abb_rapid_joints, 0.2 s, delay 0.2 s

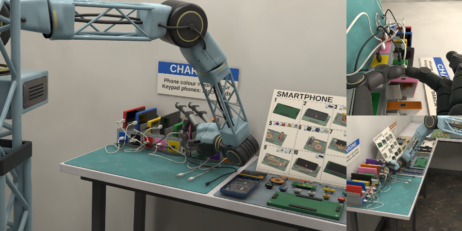R joints 55 83 6 67 -102 -90 34, 725 -405 101, 69 72 -1, 6 -4 100, 5, tips 0 -16 159, 30 93 177, 0 12 161, -30 93 177. Torso joints 645. Camera -938 -542 495, 97 10 -20, 12 -99 5
MoveAbsJ [55.3,83.0,5.7,67.2,-102.5,-89.9,34.2], vmax, fine, tool0;
g_MoveTo 4.5;
Set_thumb [0.0,-16.0,158.9];
Set_index [30.3,93.3,176.8];
Set_middle [0.0,11.8,160.7];
Set_ring [-30.3,93.3,176.9];
Set_torso [644.8];

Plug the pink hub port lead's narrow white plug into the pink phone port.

MoveAbsJ [55.0,84.0,5.7,64.6,-102.3,-90.1,35.8], vmax, fine, tool0;
g_MoveTo 0.0;
Set_thumb [0.0,-5.0,152.9];
Set_index [30.3,94.3,176.8];
Set_middle [0.0,-4.1,151.7];
Set_ring [-30.3,94.0,176.8];
